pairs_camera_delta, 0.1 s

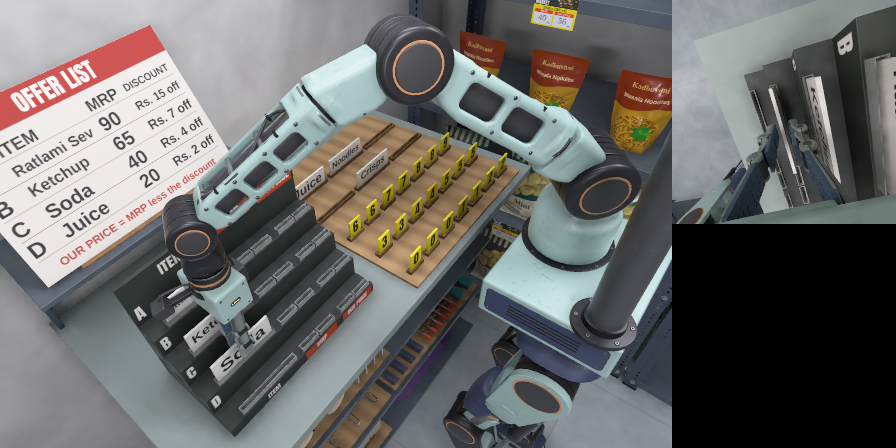R -169 203 837, 10 71 70, -75 -40 52, 20. Base. Camera 847, -10 -70 -70

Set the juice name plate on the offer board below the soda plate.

position x=+6 y=-27 z=-17 rotation rx=+0.1 ry=-0.1 rz=+0.0 | base forward=+0 left=+0 turn_left=+0.0
